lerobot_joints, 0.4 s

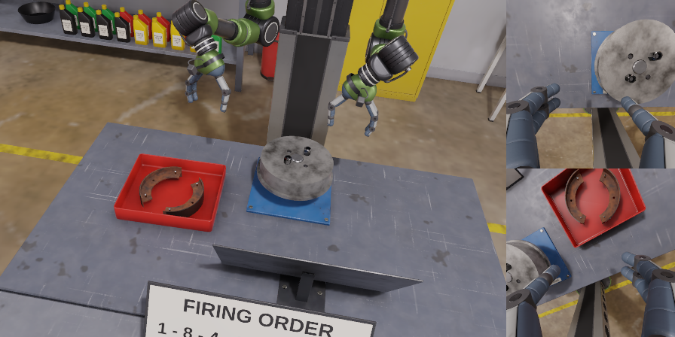R joints 31 -17 134 48 -108 97, 362 -284 1103, 18 0 -98, -37 -93 -6, 89, tips 0 -54 146, 12 53 147, -12 52 147. L joints -4 -11 131 43 -110 105, 377 129 1103, 9 -1 -100, -11 -99 0, 89, tips 0 54 145, 12 -52 147, -12 -52 147. Torso joints 821. Base. Camera 1408 -45 1821, -74 -6 -67, -15 99 7
{"right_j1.pos": 30.9, "right_j2.pos": -16.6, "right_j3.pos": 134.3, "right_j4.pos": 47.7, "right_j5.pos": -108.5, "right_j6.pos": 97.1, "right_grip.pos": 71, "right_thumb_x.pos": 0.0, "right_thumb_y.pos": -54.0, "right_thumb_z.pos": 145.6, "right_index_x.pos": 11.5, "right_index_y.pos": 52.5, "right_index_z.pos": 147.0, "right_middle_x.pos": -11.5, "right_middle_y.pos": 52.4, "right_middle_z.pos": 146.8, "left_j1.pos": -4.0, "left_j2.pos": -10.5, "left_j3.pos": 130.7, "left_j4.pos": 43.3, "left_j5.pos": -110.3, "left_j6.pos": 104.9, "left_grip.pos": 70, "left_thumb_x.pos": 0.0, "left_thumb_y.pos": 53.6, "left_thumb_z.pos": 145.3, "left_index_x.pos": 11.5, "left_index_y.pos": -52.2, "left_index_z.pos": 146.9, "left_middle_x.pos": -11.5, "left_middle_y.pos": -52.1, "left_middle_z.pos": 146.9, "t1.pos": 820.5, "forward.pos": 0.0, "left.pos": 0.0, "turn_left.pos": 0.0}

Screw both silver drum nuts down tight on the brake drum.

{"right_j1.pos": 30.8, "right_j2.pos": -16.6, "right_j3.pos": 134.3, "right_j4.pos": 47.7, "right_j5.pos": -108.4, "right_j6.pos": 97.1, "right_grip.pos": 71, "right_thumb_x.pos": 0.0, "right_thumb_y.pos": -54.2, "right_thumb_z.pos": 145.6, "right_index_x.pos": 11.5, "right_index_y.pos": 52.5, "right_index_z.pos": 146.9, "right_middle_x.pos": -11.5, "right_middle_y.pos": 52.7, "right_middle_z.pos": 146.8, "left_j1.pos": 23.1, "left_j2.pos": -17.2, "left_j3.pos": 135.2, "left_j4.pos": 46.1, "left_j5.pos": -108.3, "left_j6.pos": 96.3, "left_grip.pos": 71, "left_thumb_x.pos": 0.0, "left_thumb_y.pos": 53.9, "left_thumb_z.pos": 145.3, "left_index_x.pos": 11.5, "left_index_y.pos": -52.7, "left_index_z.pos": 146.8, "left_middle_x.pos": -11.5, "left_middle_y.pos": -52.6, "left_middle_z.pos": 146.9, "t1.pos": 820.6, "forward.pos": 0.0, "left.pos": -0.1, "turn_left.pos": 0.0}
